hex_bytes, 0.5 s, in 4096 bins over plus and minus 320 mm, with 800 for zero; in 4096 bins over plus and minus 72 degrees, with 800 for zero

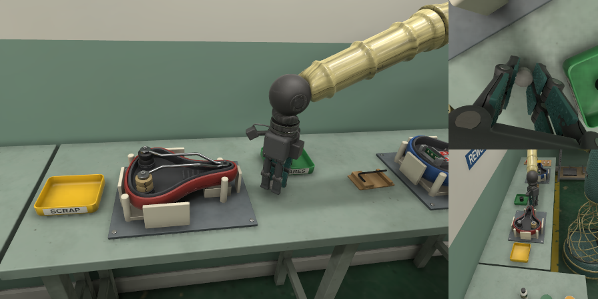R 151 485 585, 0 100 -2, 57 1 82, 22. Camera 511, 3 56 83, 100 -5 0

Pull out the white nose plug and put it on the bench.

7F7804857800800800FFC
